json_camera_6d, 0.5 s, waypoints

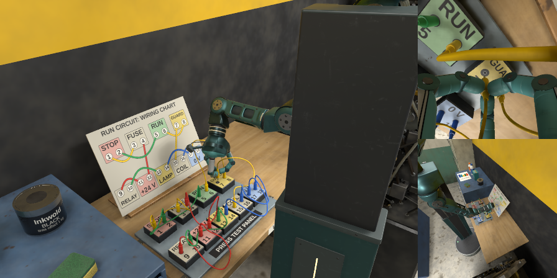R 30 127 1174, 4 87 48, 36 -46 81, 7, tips 0 -13 136, 8 5 134, -12 7 136. Base. Camera 757, -4 -87 -48
{"arm": {"position": [0.030, 0.127, 1.174], "rotation": [-0.931, -0.143, 0.336, 0.363, -0.465, 0.808], "gripper": 0.007, "thumb": [0.000, -0.013, 0.136], "index": [0.008, 0.005, 0.134], "middle": [-0.012, 0.007, 0.136]}, "base": [0.000, 0.000, 0.000]}

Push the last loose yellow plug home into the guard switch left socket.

{"arm": {"position": [0.027, 0.134, 1.179], "rotation": [-0.932, -0.188, 0.309, 0.362, -0.491, 0.792], "gripper": 0.000, "thumb": [0.000, -0.009, 0.133], "index": [0.005, 0.002, 0.131], "middle": [-0.005, 0.003, 0.132]}, "base": [0.000, 0.000, 0.000]}
